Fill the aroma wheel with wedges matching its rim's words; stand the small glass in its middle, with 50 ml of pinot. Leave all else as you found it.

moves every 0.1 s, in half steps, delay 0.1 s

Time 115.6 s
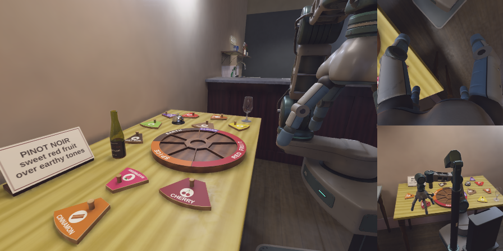C518 R562529320500600500486500401161t500407658i593500658m500593658r407500658e585473387

hold
R500494500
R500480500e500482500
R500464500e500464500
R500452500e500454500
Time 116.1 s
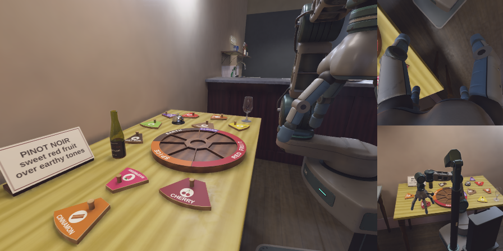C518 R562526320500600500486500401161t500407658i593500658m500593658r407500658e585472387

R500452500e498456498
R500460500e500460500
R500474500e500470500
hold
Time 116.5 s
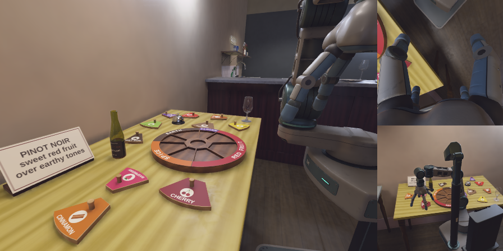C518 R562517320500600500486500401161t500407658i593500658m500593658r407500658e585462387

hold
hold
hold
hold
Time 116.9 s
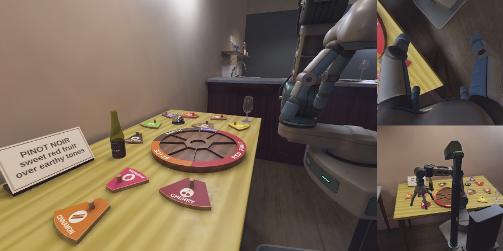C518 R562517320500600500486500401161t500407658i593500658m500593658r407500658e585460387

R493508510500502500500t500511500i490500500m500490500r510500500e510508505
R483520523500506500500t500512500i488500500m500488500r512500500e521514511
R470538544500518500500t500511500i489500500m500489500r511500500e523508525
R457554556500532500500t500510499i490500499m500490499r510500499
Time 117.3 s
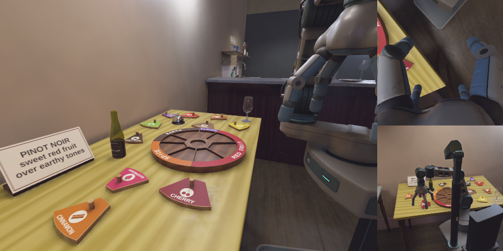C518 R560520323500600500482500402148t500417658i584500658m500584658r416500658e587462388

R448564569500544500500t500511500i489500500m500489500r510500500
R450566581500550500500t500511500i489500500m500489500r511500500
R454568583500552502500t500512500i489500500m500489500r511500500
R456568582500552502500t500511500i489500500m500489500r511500500
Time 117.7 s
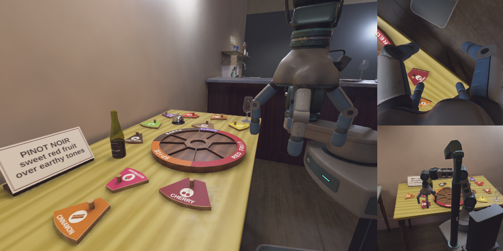C518 R548535340500600500447500415120t500432658i570500658m500570658r429500658e591462397

R458564580500546502500t500511500i489500500m500489500r511500500
R462558572500538500500t500512500i489500500m500489500r511500500
R473544552500522500500t500512500i489500500m500489500r511500500
R482528533t500512500i489500500m500489500r511500500
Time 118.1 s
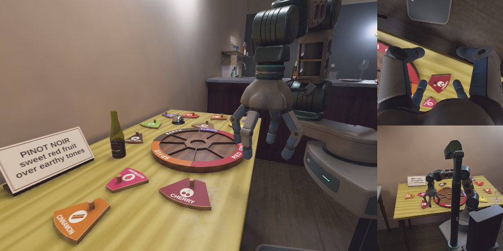C518 R541548355501600500426501433093t500446658i558500658m500558658r442500658e592463402

R493512516500502502500t500512500i488500500m500488500r512500500
Rt500512500i488500500m500488500r512500500
Rt500513500i487500500m500487500r513500500
Rt500513500i487500500m500487500r513500500
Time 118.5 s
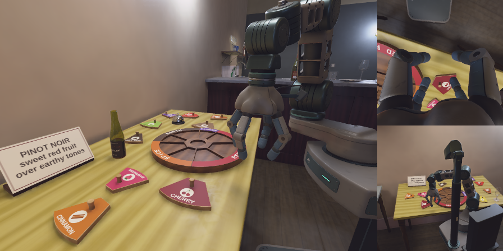C518 R540549357500600500425500434064t500461658i544500658m500544658r455500658e592463402

Rt500512500i487500500m500487500r513500500
Rt500506500i487500500m500487500r513500500 B502500500
Rt500503499i496500499m500496499r504500499 B512500500
Rt500511496i485500494m500485494r515500494 B527500499
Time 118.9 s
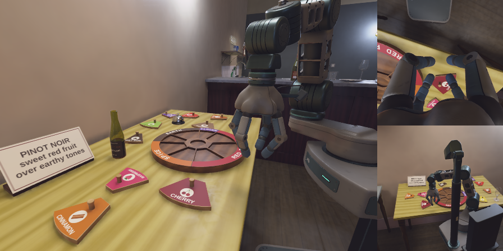C518 R538549358499600500425500434040t500472658i530500658m500530658r469500658e590463402

Rt500502499i496500499m500496499r504500499 B541500499
Rt500508497i486500495m500486495r514500495 B549500499
Rt500511495i481500492m500481492r519500492 B550500499
Rt500497502i503500502m500503502r497500502 B543500498
